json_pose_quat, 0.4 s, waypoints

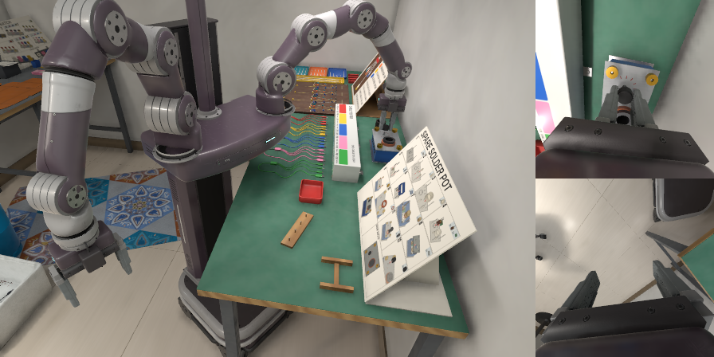R 238 -498 940, 0 0 -100, 0 100 0, 94. L 271 604 899, 0 -1 -100, 83 56 0, 25. Base. Camera 756 -555 1482, -57 58 -58, 71 70 0
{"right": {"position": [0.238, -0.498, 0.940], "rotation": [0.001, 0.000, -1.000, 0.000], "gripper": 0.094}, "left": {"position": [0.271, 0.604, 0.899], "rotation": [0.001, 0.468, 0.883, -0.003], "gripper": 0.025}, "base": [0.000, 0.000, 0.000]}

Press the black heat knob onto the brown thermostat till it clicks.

{"right": {"position": [0.239, -0.499, 0.940]}, "left": {"position": [0.271, 0.605, 0.896], "rotation": [-0.001, 0.469, 0.883, 0.000], "gripper": 0.000}}
